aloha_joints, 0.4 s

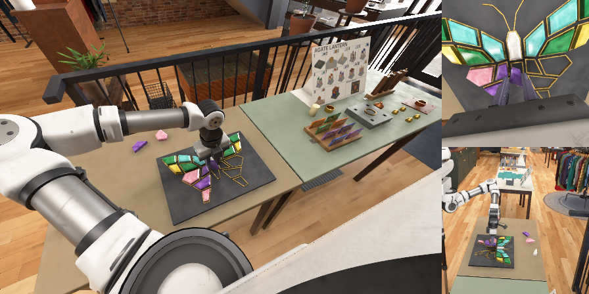R joints -41 107 95 130 79 76 -92, 577 -145 65, -1 0 -100, 11 -99 0, 25. Torso joints 626. Base. Camera 241 -31 574, 59 -26 -76, -40 -92 0
[-0.723, 1.873, 1.650, 2.265, 1.374, 1.323, -1.613, 0.23, 0.626, 0.000, 0.000, 0.000]

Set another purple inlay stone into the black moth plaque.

[-0.588, 1.883, 1.694, 2.197, 1.379, 1.294, -1.980, 0.12, 0.627, 0.000, 0.000, 0.000]
